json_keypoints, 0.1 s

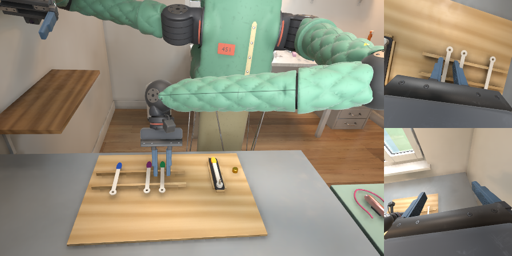R 586 -543 401, 89 13 -43, 19 -98 10, 110. L 618 -212 55, 46 9 -88, 19 -98 0, 24. Camera 1120 -106 526, -84 -5 -54, -9 99 5
{"right": {"points": [479.3, -558.4, 453.4, 574.2, -479.8, 394.7, 598.5, -606.8, 407.8]}, "left": {"points": [562.9, -222.2, 160.8, 622.2, -233.2, 54.8, 613.7, -190.0, 54.7]}}

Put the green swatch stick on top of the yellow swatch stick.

{"right": {"points": [479.2, -558.4, 453.5, 574.0, -479.7, 394.8, 598.4, -606.7, 407.9]}, "left": {"points": [563.9, -221.6, 151.0, 623.0, -232.9, 44.9, 614.9, -189.7, 44.8]}}
